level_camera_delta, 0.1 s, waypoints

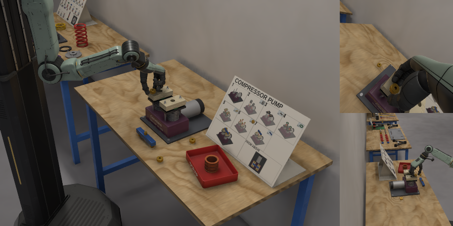R -86 913 1637, 1 100 -1, 70 0 71, 34, tips 20 30 149, 31 83 150, 8 83 150, -13 48 80. Base. Camera 1103, 0 54 84, 100 1 0

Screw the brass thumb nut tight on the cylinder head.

R501500499500463501501t500500500i500500500m500499500r500500500 B499500500
